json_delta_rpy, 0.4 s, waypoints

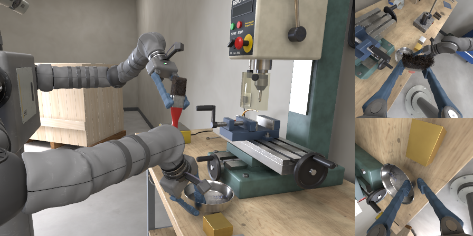R 565 -301 29, 46 29 -84, -71 -44 -54, 20. L 551 -147 295, 18 -65 -74, -90 -41 14, 49. Camera 320 -916 418, 28 94 -21, 96 -29 1

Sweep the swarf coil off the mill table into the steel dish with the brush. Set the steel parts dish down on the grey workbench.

{"right": {"position": {"x": -13.6, "y": -7.3, "z": 40.1}, "rotation": {"roll": 0.0, "pitch": -0.5, "yaw": 0.5}}, "left": {"position": {"x": 1.5, "y": 8.9, "z": 2.0}, "rotation": {"roll": -0.9, "pitch": 10.1, "yaw": 3.9}, "grip": 0.20}}
